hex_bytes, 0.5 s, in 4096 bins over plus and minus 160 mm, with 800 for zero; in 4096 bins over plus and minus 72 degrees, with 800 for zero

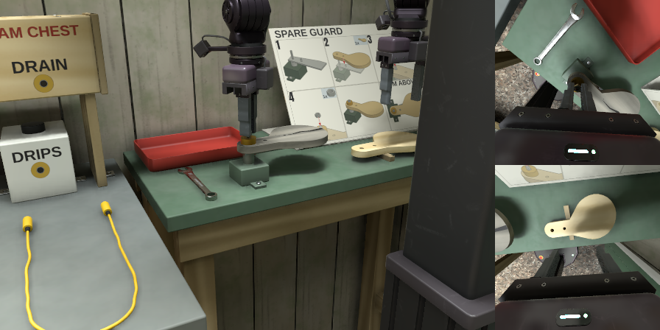R 316 193 911, 0 100 0, 91 0 40, 70. L -3 226 805, 0 100 0, 41 0 91, 12. Base. Camera 330, -1 35 94, 100 2 0

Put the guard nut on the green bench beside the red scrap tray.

8008008008008008005D180A8057F27FF7FF194FF7800800800
